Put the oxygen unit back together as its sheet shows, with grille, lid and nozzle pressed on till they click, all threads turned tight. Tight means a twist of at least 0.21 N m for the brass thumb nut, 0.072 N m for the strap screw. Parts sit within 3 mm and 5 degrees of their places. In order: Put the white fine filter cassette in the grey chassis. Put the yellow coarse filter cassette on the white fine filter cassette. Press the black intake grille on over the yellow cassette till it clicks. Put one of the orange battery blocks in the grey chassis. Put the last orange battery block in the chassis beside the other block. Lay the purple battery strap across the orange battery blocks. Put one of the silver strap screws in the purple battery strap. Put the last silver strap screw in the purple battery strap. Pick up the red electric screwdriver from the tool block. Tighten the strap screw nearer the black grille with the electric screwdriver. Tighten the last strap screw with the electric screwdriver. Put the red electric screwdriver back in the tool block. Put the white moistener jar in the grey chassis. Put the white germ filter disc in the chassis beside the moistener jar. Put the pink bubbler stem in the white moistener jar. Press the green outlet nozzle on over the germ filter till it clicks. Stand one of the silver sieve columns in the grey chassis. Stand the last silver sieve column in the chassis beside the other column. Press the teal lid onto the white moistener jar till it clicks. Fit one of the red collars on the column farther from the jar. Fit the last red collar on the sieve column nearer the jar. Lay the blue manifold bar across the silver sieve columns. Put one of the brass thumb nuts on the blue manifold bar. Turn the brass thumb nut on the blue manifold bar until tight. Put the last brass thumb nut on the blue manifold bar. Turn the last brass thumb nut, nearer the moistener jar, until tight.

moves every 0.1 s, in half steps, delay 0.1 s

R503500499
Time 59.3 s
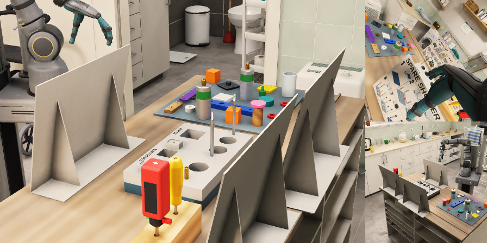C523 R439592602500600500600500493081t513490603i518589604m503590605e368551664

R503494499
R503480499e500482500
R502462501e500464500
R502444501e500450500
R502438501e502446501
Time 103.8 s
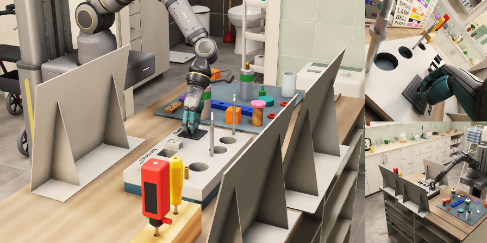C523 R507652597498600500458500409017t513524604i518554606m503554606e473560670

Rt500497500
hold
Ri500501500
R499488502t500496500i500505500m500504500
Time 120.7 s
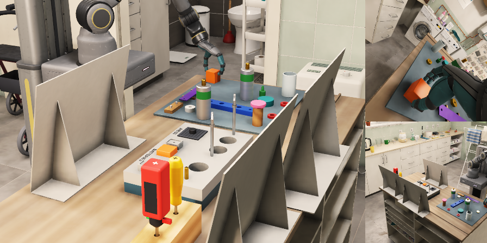C523 R524659748500600500580500439052t513507605i518572606m504571605e466552725

Rt500505500i500496500m500495500
R499498497t500505500i500496500m500495500
Rt500504500i500495500m500495500
Rt500504500i500495500m500495500
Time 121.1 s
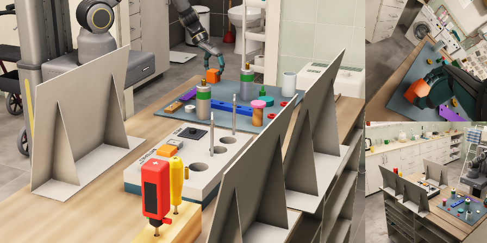C523 R524659748500600500580500439041t513512605i518567606m504565605e466552725

Rt499500500i500495500m500495500
Rt500499500i500494500m500500499
Rt500504499i500497499m500499499
Rt501512498i500495499m500498499
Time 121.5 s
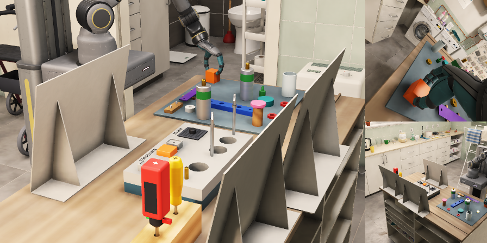C523 R524659748500600500580500439038t513512605i518562606m504563605e466552725

Rt501519497i500492498m500495499
Ri500491498m500494499
Rt501517497i499489498m500493499
hold
hold
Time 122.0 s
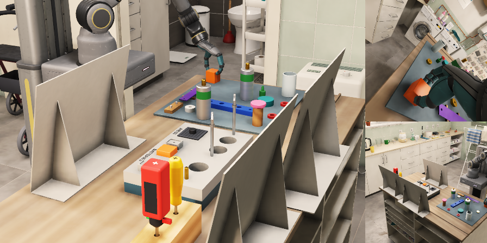C523 R524659748500600500580500439035t513515604i518562605m504563605e466552725

R500476496i500489498
R498452489503502499500
R495430464503510499500
R493418435500520500500
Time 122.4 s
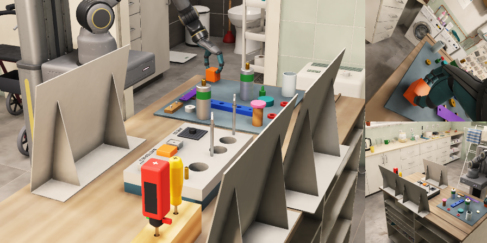C523 R524657747500600500579500439035t513515604i518562605m503562605e465550724

R488418408500530500500
R485422394499534502500
R484428385500538500500
R484432380499538502500
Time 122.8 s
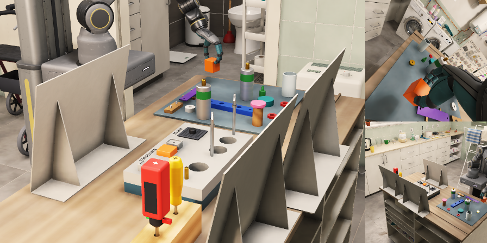C523 R523644735501600501571500429035t513515604i518562605m503562605e458542716

R485436378499540502500
R483438378499540502500
R483440376497540501500
R483440376498540499500
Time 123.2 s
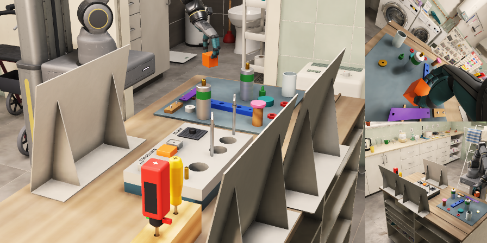C523 R520633716500600501553501415035t513515604i518562605m503562605e450536708

R483444378500538500500
R484446385500536500500
R487456401499532502500
R489464423499526502500
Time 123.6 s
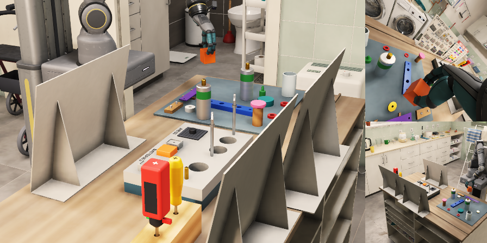C523 R518624696501600501534501406035t513515604i518562605m503562605e443533703

R493478452
R497488475
hold
R501498496498502499500
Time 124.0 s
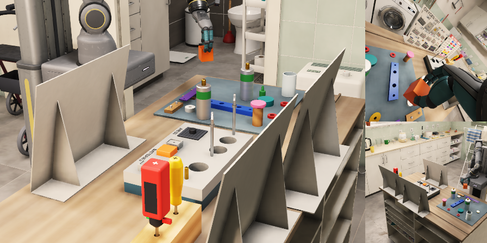C523 R516620687500600501523501403035t513515604i518562605m503562605e441532701

hold
hold
hold
B500498500
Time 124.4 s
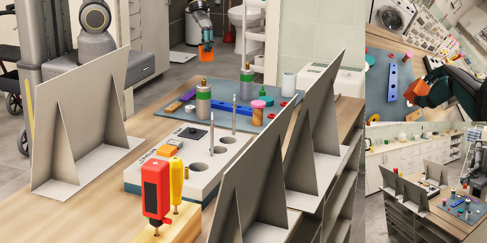C523 R517620686500600500522500403035t513515604i518562605m503562605e441532701

B500490500
B500479500
R497498492 B500467500
B501457499
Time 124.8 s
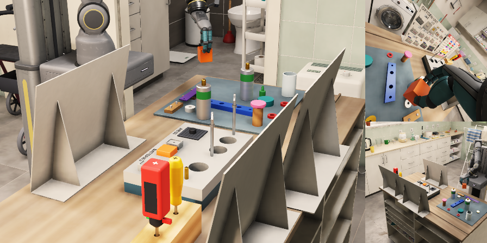C523 R515620683500600500522500403035t513515604i518562605m503562605e439532697

B501449499
B500443500
B500438500
B501435500
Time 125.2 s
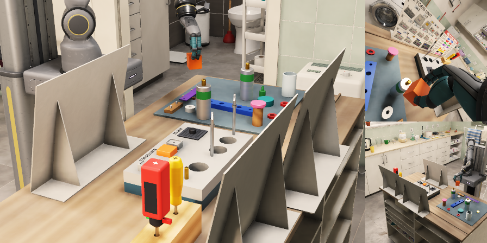C523 R506620663500600500522500403035t513515604i518562605m503562605e430532678

Rm500493498 B501434500
B500435500
B500438499
B501443499
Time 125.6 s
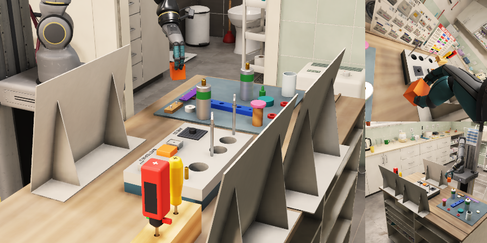C523 R493620637500600500522500403035t513515604i518562605m503562605e418532652

B501450500
B500458500
B500468500
B500479500
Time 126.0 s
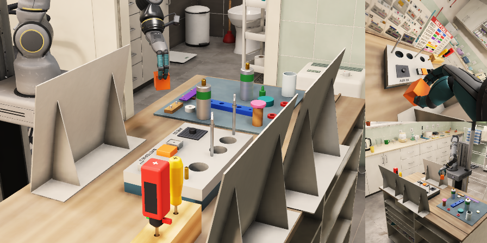C523 R483620617500600500522500402035t513515604i518562605m503562605e408532632

B500491500
hold
hold
hold
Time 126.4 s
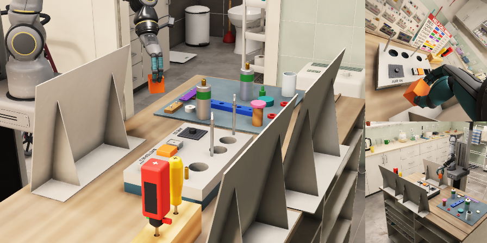C523 R481620612500600500522500402035t513515604i518562605m503562605e406532627

hold
hold
hold
R500500477500508500500
R502506449500516500500
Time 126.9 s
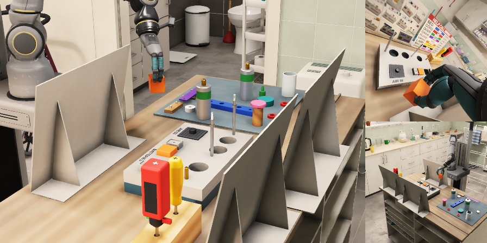C523 R481620612500600500522500402035t513515604i518562605m503562605e406532627

R504522416500526500500
R507540391500534500500
R507554376500540500500
R506558367500544500500
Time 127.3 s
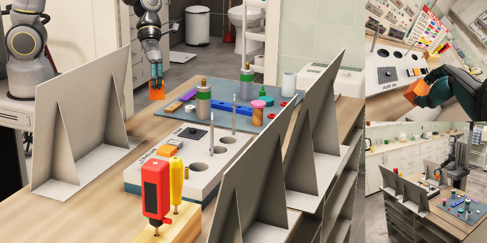C523 R482623602500600500510500401035t513515604i518562605m503562605e410534626

R506556363500544500500
R504552360500546500500
R503546358498546499500
R503540360498546499500
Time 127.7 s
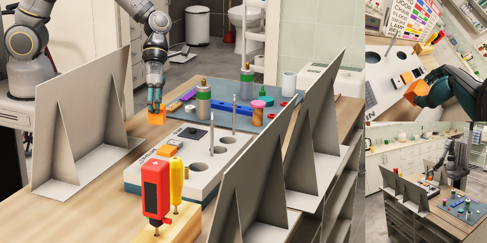C523 R483632580499600500485500401035t513515604i518562605m503562605e423539622

R501534370498542499500m501492497
R499534390501536498500
R499534425501524498500
R499534459498514499500
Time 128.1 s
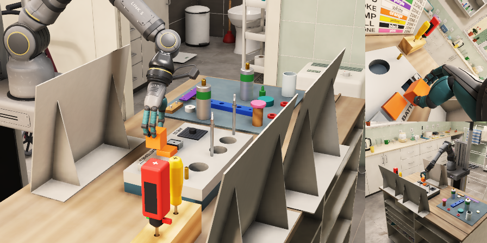C523 R484638559499600500462500408035t513514605i518562605m504562605e434548614

R500528483498506499500
R500520496
hold
hold
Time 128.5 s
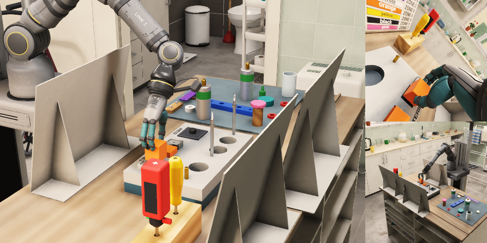C523 R484643554500600500456500410035t513514605i518562605m504562605e437552612

hold
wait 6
R498504499
R496510499502500501500
R496512499
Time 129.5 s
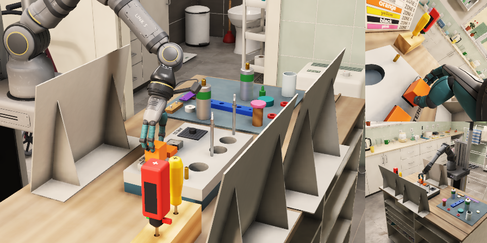C523 R484644554500600500456500410035t513514605i518562605m504562605e438552612

R498512499
R500510500
R500510500
hold
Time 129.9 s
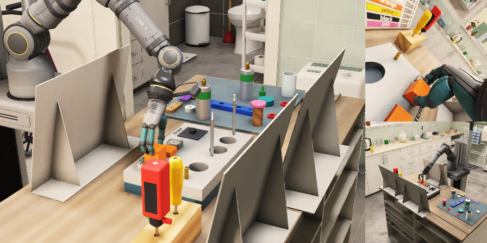C523 R483646554499600501456500410035t513514605i518562605m504562605e438553611

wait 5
R498500499
hold
hold
hold
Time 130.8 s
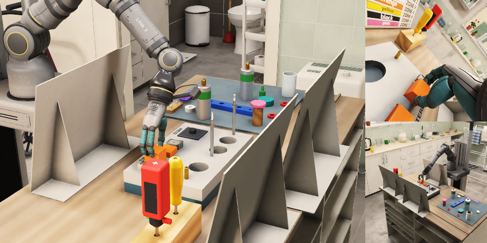C523 R483648554499600501456500410035t513514605i518562605m504562605e439554611

R498510499
R498520499
R498520499
hold
hold
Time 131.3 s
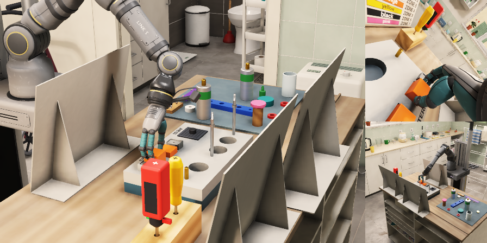C523 R483650554499600501456500410035t513514605i518562605m504562605e440555611

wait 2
Rt501509499i500495499m500496499
Rt499500500i500499500m500499500
Rt500499500i500501500m500501500
Rt500499500i500502500m500502500
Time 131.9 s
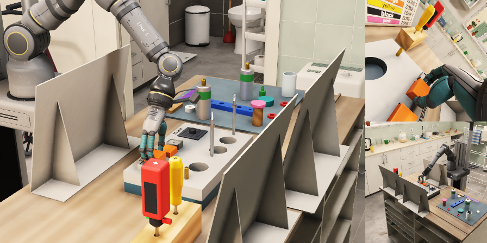C523 R483651554499600501456500410037t513512605i518562606m504562605e440555611

Rt500499500i500503500m500503500
Rt500498500i500504500m500503500
Ri500505500m500504500
Ri500503500
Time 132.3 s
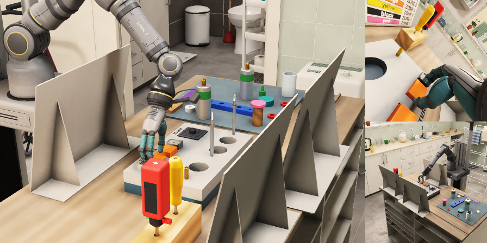C523 R483650554499600501456500410042t513511605i518566606m504566605e440555611

hold
Rm499501500
R501490503500498500500t500506500i500495500m499495500
R500472506
R499462530500494500500i500495500m500495500
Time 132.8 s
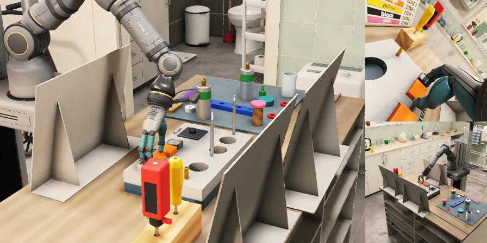C523 R483650554499600501456500410044t513511605i518567606m503567605e440555611

R499462564498486499500t500505500i500494500m500495500
R499474596498478499500t500504500i500494500m500495500
R500484616497474501500t500505500i500494500m500495500
R501494620499472502500t500505500i500494500m500495500
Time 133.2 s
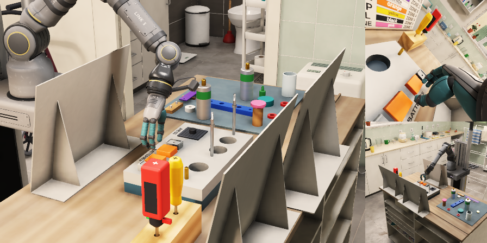C523 R483645562500600500462500407030t513518605i518560606m503560605e436549616

R501498620499472502500t500505500i500494500m500495500
R502502606499474502500t500505500i500494500m500495500
R502502589500480500500t500505500i500494500m500495500
R502502561500486500500t500506500i500493500m500495500
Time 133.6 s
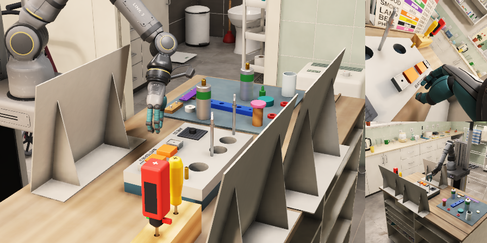C523 R483644582500600499477498403018t513523605i518552606m503554605e431545624

Rt499506500i500493500m500495500
R501500513t499506500i500493500m500495500
Rt500506499m500495500
Rt500506500m500495500
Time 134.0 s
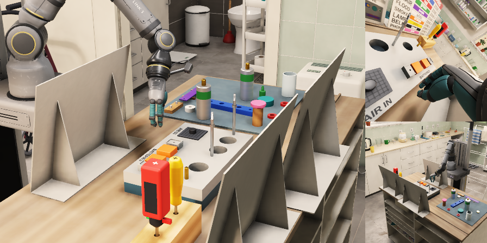C523 R484644590500600498483498401005t513530605i518545606m503548605e430544627

Ri500498500m500499500
Rt500503499i499498499
Rt500497500i500505501m500499498
Rt500483502i500520503m501491487
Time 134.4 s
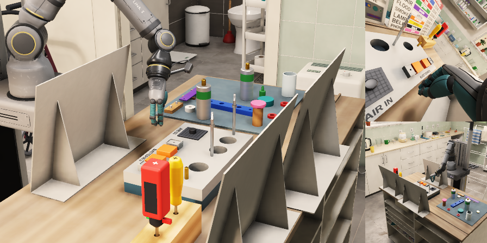C523 R484644590500600498483498401000t512534605i518542606m503545605e430544627

Rt500471502i499535502m502488471
Rt501467500i496538498m502494463
Rt501472497i497525497m501501471
Rt500481496i496515496
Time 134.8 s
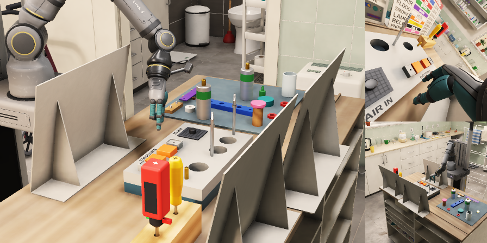C523 R484644590500600498483498401032t512509607i517574608m505533577e430544627

Rt500489497
hold
hold
R501502524500492500500t500503501i500499500
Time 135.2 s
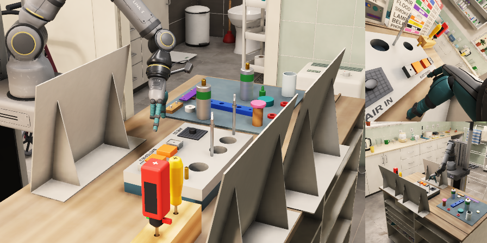C523 R484644590500600498483498401060t513490603i513588604m505537562e430544627

R503504555500486500500t500508502i500495501
R506506590498476499500t500503501i500499500
R509506615497470501500i500499500
R511508633497464501500e493500536
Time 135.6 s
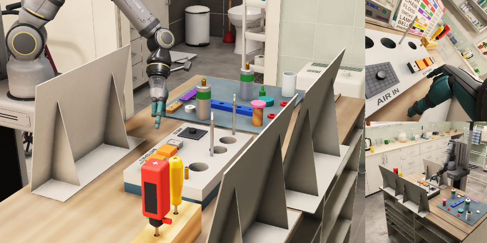C523 R484645597500600498490498401054t513495605i513585605m505537562e429543629

R513510640497462501500
R516510643498460499500
R518510644498460499500
R518512644500460500500
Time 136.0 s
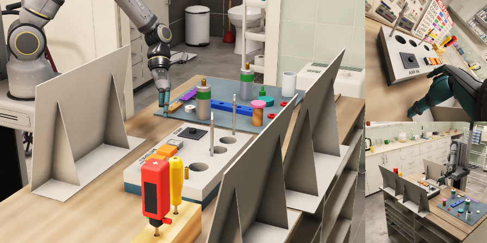C523 R486646619500600496510496401055t513493604i513585605m505537562e428544636

R518514644500458500500
R520514643500458500500
R523512642499456497500
R525514642499456497500
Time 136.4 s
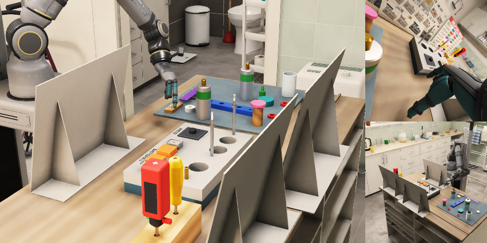C523 R489649643501600495533495406055t513493604i513585605m505537562e429547644

R525514640499456497500
R527514641501454498500
R530514640501454498500
R530516640501452498500
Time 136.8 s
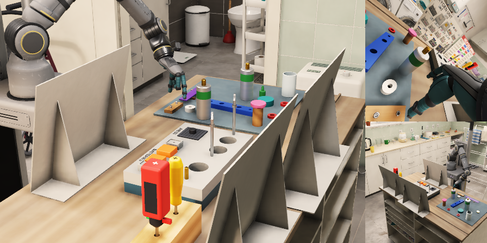C523 R494651666503600494555494417055t513493604i513585605m505537562e431552652

R532518639499452497500
R535520638499450497500
R536522634499450497500
R535526621501454498500
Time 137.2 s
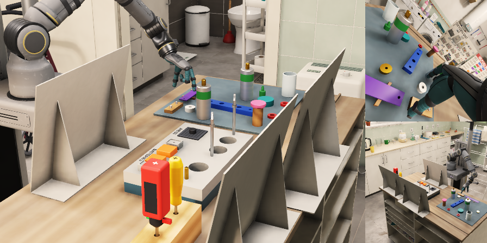C523 R499654689505600495575493435055t513493604i513585605m505537562e433561661

R531528602501462496500
R523530569501472496500
R515530540501482498500
R508524518
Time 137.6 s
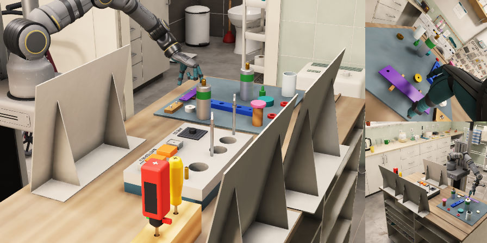C523 R504658707507600496588492453055t513493604i513585605m505537562e434572667

R504518506
R502510501
hold
hold
